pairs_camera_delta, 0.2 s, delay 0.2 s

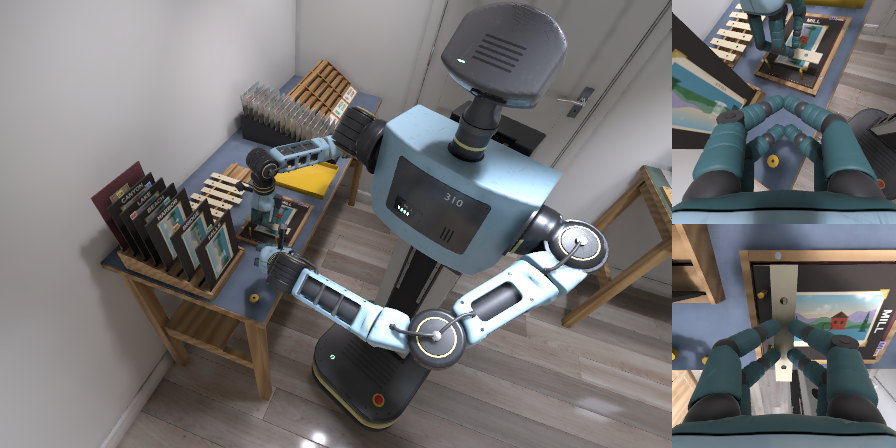R -215 -9 1050, -11 67 74, 31 -68 66, 7, tips 19 -12 130, 19 12 129, -19 11 130, -19 -12 130. L -171 78 896, -33 -10 94, 93 12 34, 0, tips 19 6 130, 19 -7 131, -19 -6 130, -19 7 130. Base. Camera 1667, 11 -67 -73

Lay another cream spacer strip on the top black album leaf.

R: position x=-7 y=+13 z=-9 rotation rx=-0.5 ry=+0.1 rz=-0.1 grip=-7 thumb thumb_x=+0 thumb_y=+4 thumb_z=-1 index index_x=+0 index_y=-8 index_z=-3 middle middle_x=+0 middle_y=-9 middle_z=-4 ring ring_x=+0 ring_y=+9 ring_z=-3 | L: position x=+0 y=+0 z=+0 thumb thumb_x=+0 thumb_y=-2 thumb_z=-1 index index_x=+0 index_y=+4 index_z=-1 middle middle_x=+0 middle_y=+4 middle_z=-1 ring ring_x=+0 ring_y=-4 ring_z=-1 | base forward=+0 left=+0 turn_left=+0.0
